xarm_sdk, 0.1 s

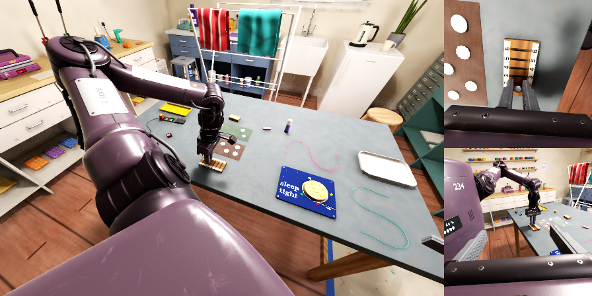R 340 -71 282, -28 96 -7, 96 28 1, 110. L 291 467 37, -5 7 -100, -83 -55 0, 15. Camera 98 69 551, 38 58 -72, 84 -55 0
right.set_servo_cartesian([339.7, -70.6, 281.8, 170.0, -85.9, 116.1])
right.set_gripper_position(850)
left.set_servo_cartesian([290.8, 467.2, 37.0, 179.9, 5.1, -56.6])
left.set_gripper_position(112)

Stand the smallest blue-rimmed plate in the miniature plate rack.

right.set_servo_cartesian([339.5, -71.0, 281.7, 169.0, -85.9, 117.1])
left.set_servo_cartesian([290.5, 466.8, 34.0, 179.9, 5.0, -56.6])
left.set_gripper_position(93)
